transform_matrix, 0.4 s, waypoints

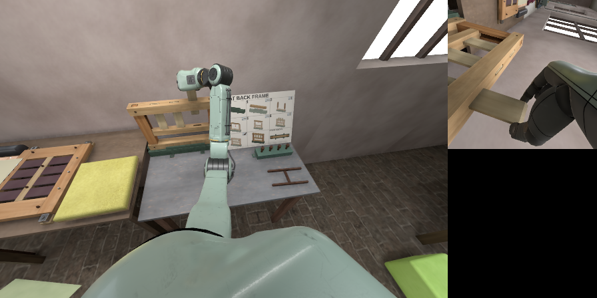R 742 -380 479, 78 -45 -43, 50 86 1, 25, tips 18 26 148, 19 86 150, 8 54 76, -13 52 68. Base. Head -40 50. Camera 88 -49 833, 49 -41 -77, -64 -77 0
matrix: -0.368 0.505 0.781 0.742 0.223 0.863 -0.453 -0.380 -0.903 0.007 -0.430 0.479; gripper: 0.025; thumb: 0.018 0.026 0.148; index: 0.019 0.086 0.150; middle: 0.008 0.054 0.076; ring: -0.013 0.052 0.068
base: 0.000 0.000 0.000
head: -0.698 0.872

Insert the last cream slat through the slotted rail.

matrix: -0.375 0.505 0.777 0.743 0.223 0.863 -0.453 -0.381 -0.900 0.004 -0.437 0.440; gripper: 0.010; thumb: 0.023 0.052 0.142; index: 0.023 0.060 0.143
head: -0.696 0.872
